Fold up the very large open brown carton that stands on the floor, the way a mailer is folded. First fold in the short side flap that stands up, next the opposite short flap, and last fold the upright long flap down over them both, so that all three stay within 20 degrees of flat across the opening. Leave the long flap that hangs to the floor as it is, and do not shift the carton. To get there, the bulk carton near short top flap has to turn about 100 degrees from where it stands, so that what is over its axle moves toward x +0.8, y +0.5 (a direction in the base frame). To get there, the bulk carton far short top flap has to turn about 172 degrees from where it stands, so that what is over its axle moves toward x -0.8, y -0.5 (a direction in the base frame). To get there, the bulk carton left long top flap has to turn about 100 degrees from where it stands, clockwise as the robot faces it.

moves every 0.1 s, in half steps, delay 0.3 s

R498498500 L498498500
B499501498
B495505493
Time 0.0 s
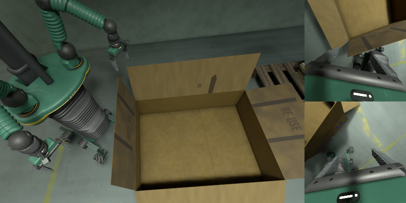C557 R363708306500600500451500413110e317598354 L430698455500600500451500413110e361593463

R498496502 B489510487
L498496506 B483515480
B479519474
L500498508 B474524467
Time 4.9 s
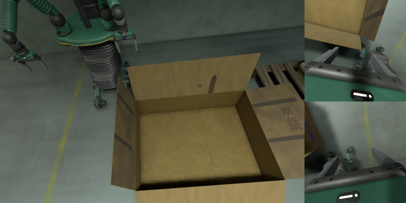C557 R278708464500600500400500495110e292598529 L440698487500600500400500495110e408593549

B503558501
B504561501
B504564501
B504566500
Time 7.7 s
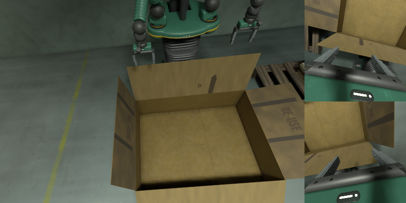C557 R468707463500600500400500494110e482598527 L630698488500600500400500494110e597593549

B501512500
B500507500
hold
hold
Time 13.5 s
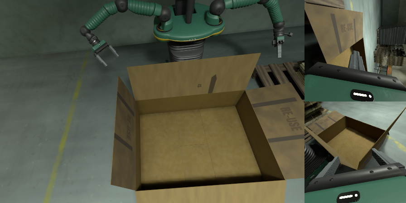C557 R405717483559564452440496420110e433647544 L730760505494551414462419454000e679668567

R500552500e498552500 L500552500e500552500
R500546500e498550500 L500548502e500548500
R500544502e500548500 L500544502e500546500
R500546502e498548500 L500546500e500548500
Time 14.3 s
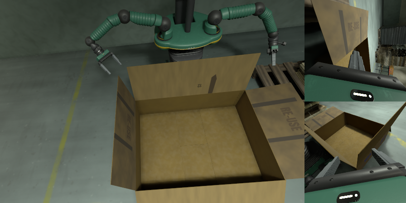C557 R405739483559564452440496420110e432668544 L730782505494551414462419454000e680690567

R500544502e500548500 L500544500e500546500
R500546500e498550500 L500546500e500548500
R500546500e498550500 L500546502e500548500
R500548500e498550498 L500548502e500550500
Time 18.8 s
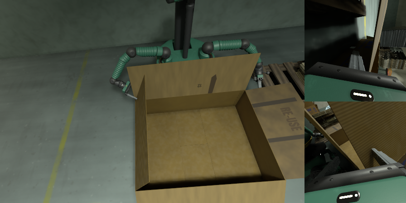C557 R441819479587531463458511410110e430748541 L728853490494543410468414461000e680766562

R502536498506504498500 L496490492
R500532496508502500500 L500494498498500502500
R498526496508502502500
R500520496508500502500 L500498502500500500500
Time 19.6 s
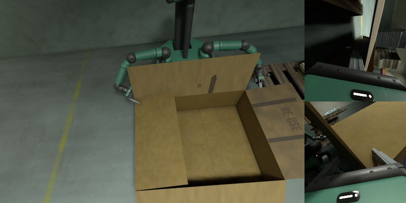C557 R444835478588527460455519413110e428762539 L727851484493539408472411464000e680767561

R498512498510500504500
R498514496510500502500
R500514498508500502500
R500512498506500502500
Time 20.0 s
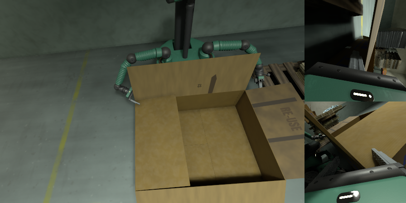C557 R444838477587530461454521413110e428762537 L727851484493539408472411464000e680767561

R500506500506500502500
hold
hold
hold
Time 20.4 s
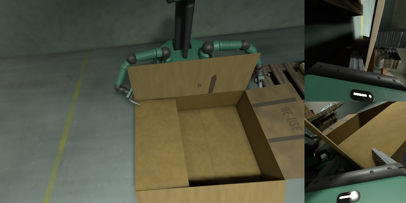C557 R445839476587532462454523414110e429762536 L727851484493539408472411464000e680767561

R498504502 L494478492496502506500
R498506502 L488456484492502512500
R498508502 L482434484492504518500
R498510502 L478416488492508522500
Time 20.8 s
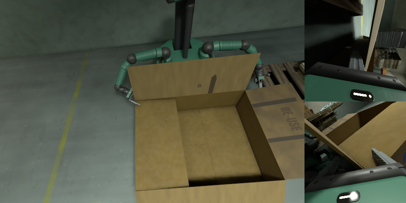C557 R445840476587533462454523414110e429762536 L727850484493539408472411464000e680767561

L472408491493512524500
R498508500 L468406495495514526500
L460408497499518526500
L452416495503522526500
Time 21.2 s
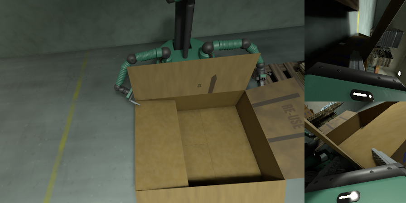C557 R445840476587533462454523414110e429763536 L724839481486533407482406470000e680762560

L442428493507524526500
L434440489509526524500
L426456486510526522500
L418474484512526522500
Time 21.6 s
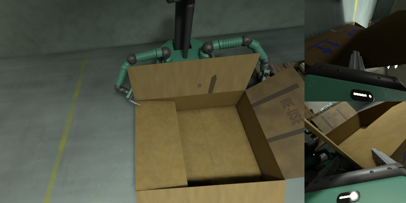C557 R445841476587533462454523414109e429763536 L716821480470528409496404471000e678753559

L416496482514526522500
L420512480514524520500
L428528480516522518500
L436540483518520514500
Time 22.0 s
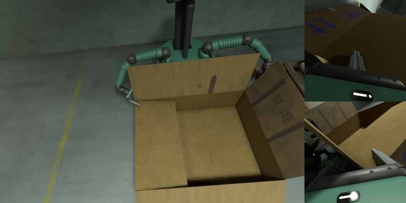C557 R445841476587533462454523414109e429763536 L702813478450528418507407464000e676747554

L450554483522518510500
L464564483522514508500
L476566485522510506500
L486562486520508502500
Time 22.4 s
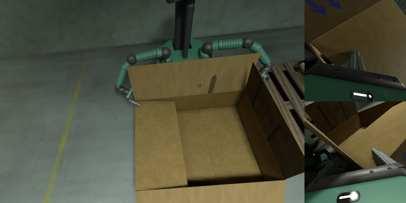C557 R444841476587533462454523414109e429763536 L687818474434529431512413452000e676750546

L492550488516506498500
L498538492512502498500
L500528494508500498500
L502524496506500498500
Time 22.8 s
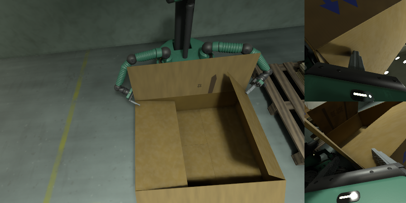C557 R444841476587533462454523414109e429763536 L681831471426535442512422438000e676760538

L502520496506500498500
L504518496
L504516496504500498500
L504516496
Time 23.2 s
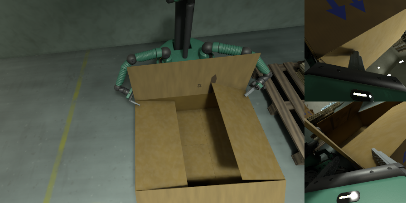C557 R444841476587533462454523414109e429763536 L681837469425538446510426433000e675766535

L506514496504498496500
L506514496504498496500
L506514496
L506516496502500496500
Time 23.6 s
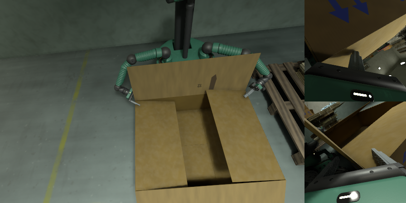C557 R444841476587533462454523414109e429763536 L680840469424539448510428431000e675770534

L506514496
L506512496502498496500
hold
hold
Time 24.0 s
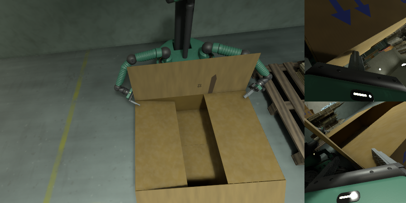C557 R444841476587533462454523414109e429763536 L680842469424541450509430429000e674772533

L506504496
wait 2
R500498498512502498500
R500494496520504494500
R502490492528508491500
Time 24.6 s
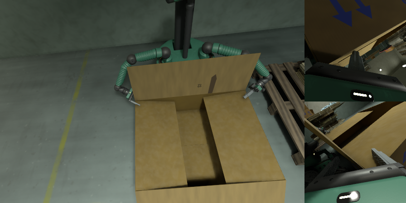C557 R444841476587533462454523414109e429763536 L680843469424542450509431428000e674772533

R502486488532512489500
R502484486534512489500e509482476
R502484486536512487500
R502484484536512487500
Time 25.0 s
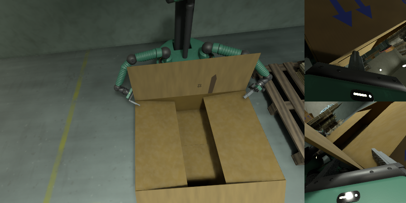C557 R445839475587533463453533418109e429762535 L680843469424542450509431428000e674772533

R502486482536512487500
R502486482536512487500
R502486480536514485500
R502488480536514485500
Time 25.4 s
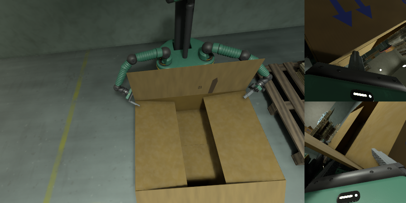C557 R445836473586534463450554433110e431758531 L680843469424542451509431428000e674772533

R500490480534512485500
R500490480534512485500
R500492478534512485500
R501492476534514485500
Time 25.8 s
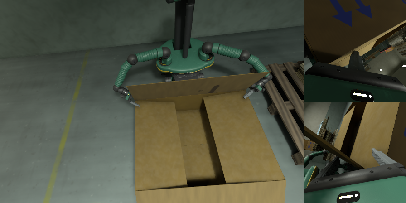C557 R445834469586535463450572453109e432756528 L680843469424542451509431428000e674772533

R499494476532514485500
R500496480526512489500
R500498484518508490500
R500498490510504494500
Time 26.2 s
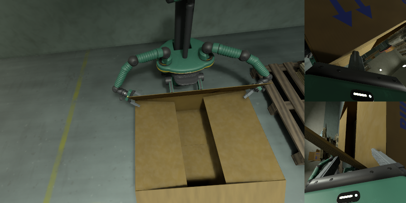C557 R444832465586536464454585475109e434757524 L680843469424542451509431428000e674772533

hold
hold
hold
R488494506496504502500 L524502503500492492500
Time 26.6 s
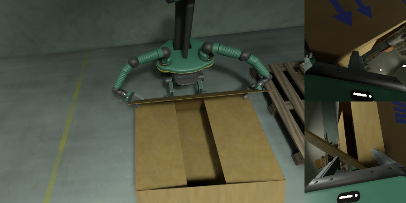C557 R444832462587536465459591490110e434759522 L680843469424542451509431428000e674772533

R470488515490508506500 L542498509502486484500
R447482529488512514500 L570494518507480476500
R433474537488514518500 L583486526511478472500
R431466538496514520500 L583466534515476472500e498414516
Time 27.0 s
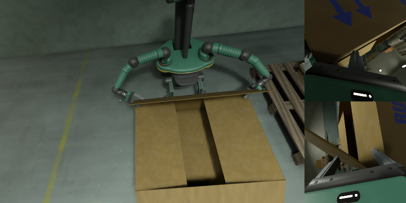C557 R442831463586535463459591490109e434759522 L682843469426544449509431428000e674772533

R435460539504514522500 L573444538519478474500
R441456539510514520500 L545418529518480478500
R445452539510514518500 L524410523518482480500
R449450539508512516500 L504406512518484480500
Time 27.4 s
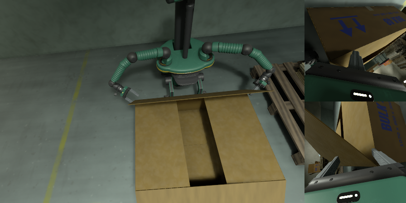C557 R428825471576544452445583491110e433749532 L698836475445561443509437423000e674753537

R451450541504512514500 L488406504518484480500
R461458533502510512500 L472410491516486480500
R471470523502506508500 L462414483514488482500
R486484512502502504500 L455418475512492488500
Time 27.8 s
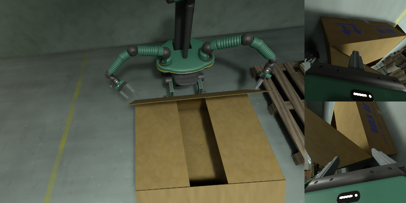C557 R418817478566555448436577500110e435739536 L700820478460574446510445417000e667733538

R494494506 L449422469508494494500
L445428461506498498500
L443436453
L441456443502500500500
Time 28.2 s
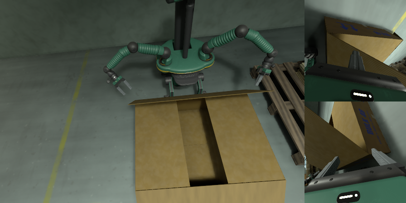C557 R413812482561559447432573504110e436733540 L691801473473583451512452413000e646710537

L443480433502500498500
L450510427502500498500
L460536427502500498500
L470558431502500496500
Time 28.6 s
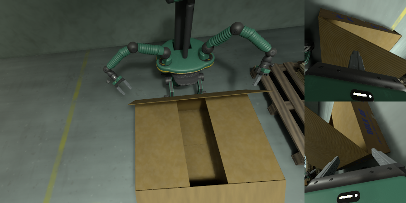C557 R413812482561559447432573503110e436734540 L680792463474584452512454412000e638706536

L473570435502500496500
L475576441502500496500
L479580446502498496500
L481582452502498496500
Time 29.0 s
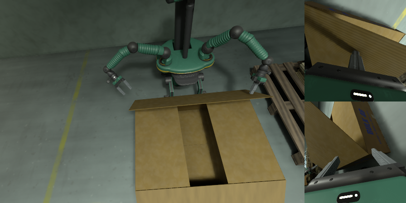C557 R413812482561559447432574503110e436734540 L672800448476586455511456411000e637708529

L483582458
L485576464500498498500
L485572470502498498500
L487568472
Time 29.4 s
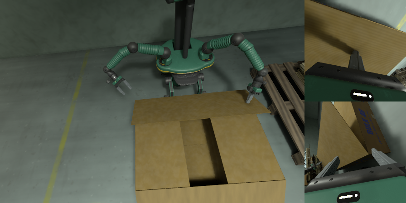C557 R413812482561559447432574503110e436734540 L668817437479587456511458410000e638716519

L487566476500498498500
L490552480
L492536486
L496518492
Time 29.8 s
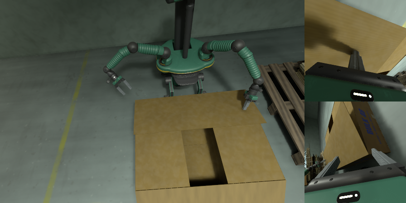C557 R413812482561559447432574503110e436734540 L665834430480588457511459410000e640727509

L500506498
hold
hold
hold
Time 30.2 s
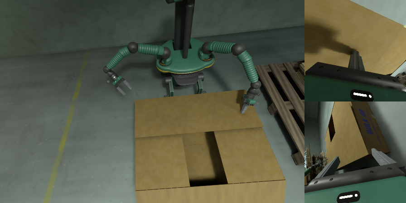C557 R413812482561559447432574503110e436734540 L664839428481588457512459410000e641730507

hold
R502496500
L504500502
R502494500
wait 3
L500484502
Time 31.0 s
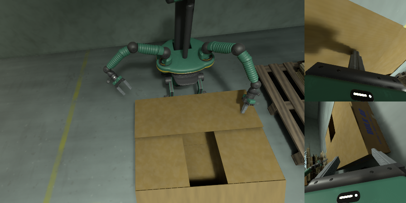C557 R413812482561559447432574503110e436733540 L664839428481588457512458410000e641731508

L500466502
L500438504
L500420508500500498540
L498410514500500500540
L498410520500500500540
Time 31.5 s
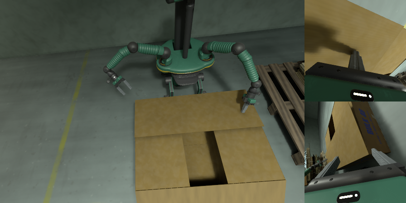C557 R413812482561559447432574503110e436733540 L664835428481588457512458410000e640727509

L499414528502500500540
L497416532502500500540
L497420540500500502540
L497424548500500502540
